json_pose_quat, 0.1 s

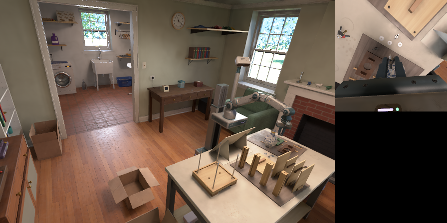R 718 -83 254, 0 -1 -100, -71 -70 1, 16. Base. Camera 1416 -1686 1062, -79 46 -42, 48 88 5
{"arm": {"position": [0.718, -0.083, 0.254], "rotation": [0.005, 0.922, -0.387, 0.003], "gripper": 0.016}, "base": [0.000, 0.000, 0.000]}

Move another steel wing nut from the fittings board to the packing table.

{"arm": {"position": [0.739, -0.104, 0.224], "rotation": [0.005, 0.924, -0.382, 0.003], "gripper": 0.000}}
